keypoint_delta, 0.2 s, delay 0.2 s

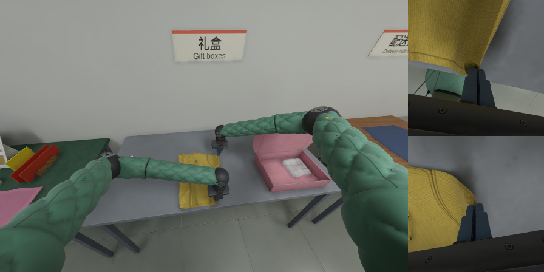R 110 746 714, -2 100 -1, 99 2 14, 3. L 74 773 387, -2 100 0, 99 2 14, 2. Base. Camera 818, 0 63 78, 100 0 0

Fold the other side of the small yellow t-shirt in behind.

R466465496504500501513499502 L483489497515499502506501501 B500500500
